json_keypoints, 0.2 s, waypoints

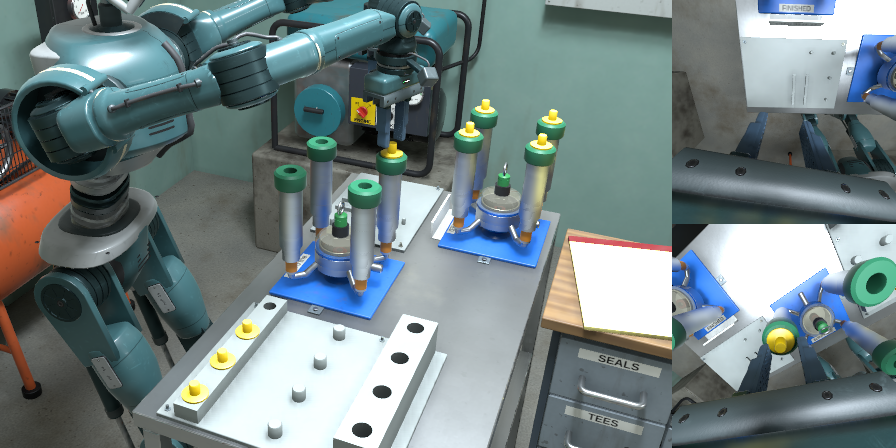R 535 -3 274, 1 0 -100, -53 -85 0, 34. L 479 271 272, 1 -1 -100, -40 -92 1, 42. Base. Camera 650 -1209 783, -15 86 -49, 98 18 2
{"right": {"points": [534.2, -3.0, 394.5, 549.3, 20.1, 274.6, 520.5, -26.0, 274.4]}, "left": {"points": [477.8, 272.2, 391.9, 466.1, 242.6, 272.0, 491.2, 299.7, 271.7]}, "base": [0.0, 0.0, 0.000]}

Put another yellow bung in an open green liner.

{"right": {"points": [516.5, -30.4, 407.5, 531.7, -7.5, 287.6, 502.6, -53.3, 287.4]}, "left": {"points": [477.8, 271.7, 392.1, 466.1, 242.1, 272.3, 491.2, 299.2, 272.0]}}
